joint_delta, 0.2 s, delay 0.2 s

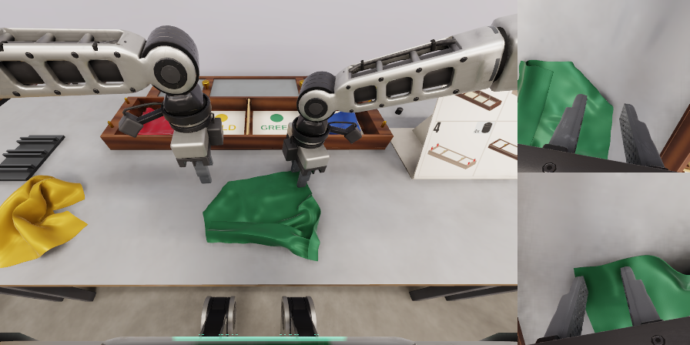R joints 102 27 -119 104 96 -65 -29, 413 -97 15, 0 0 -100, -98 -21 0, 36. L joints 95 37 -96 116 93 -86 -6, 374 106 87, 0 0 -100, 100 9 0, 36. Torso joints 322. Base. Head 0 52. Camera 115 0 408, 61 0 -79, 0 -100 0

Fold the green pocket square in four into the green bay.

R505494486498504513500500 L500500500501500500500500 B500500500
